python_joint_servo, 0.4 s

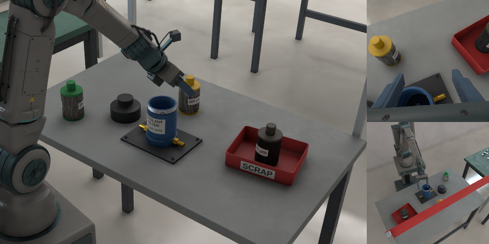R joints -9 11 -1 122 -60 12 -109, 592 34 197, 65 -10 -75, -14 -99 1, 75. Torso joints 462. Camera -358 -928 959, 59 59 -55, 72 -69 4
arm.servo_j([-0.165, 0.193, -0.024, 2.137, -1.046, 0.217, -1.896])
arm.gripper.move(0.075)
torso.move(0.462)

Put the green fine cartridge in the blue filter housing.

arm.servo_j([-0.345, 0.122, 0.025, 2.235, -1.202, 0.255, -1.681])
